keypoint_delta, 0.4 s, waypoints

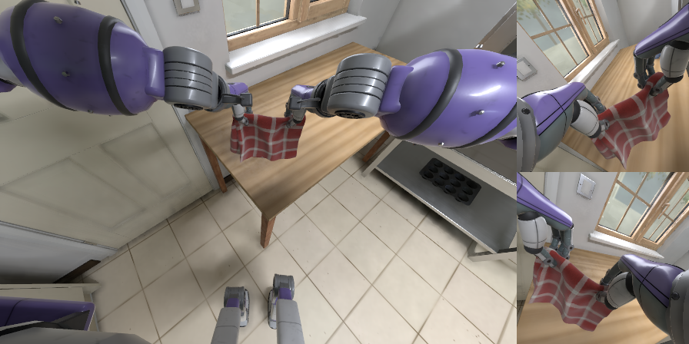R 85 316 360, -17 98 13, -8 -15 99, 0, tips 17 43 122, 21 58 126, 4 57 124, -12 55 120. L -35 316 368, 17 98 11, -19 14 -97, 0, tips 17 -43 122, 23 -58 125, 5 -57 124, -13 -55 120. Base. Head 3 57. Camera 1355, 0 84 54, 100 0 0

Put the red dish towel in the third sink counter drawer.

R500500500t501523489i499482493m500493497r500500500 L500500500499500500499500500t501479489i498515494m499506497r500501500 B482460641
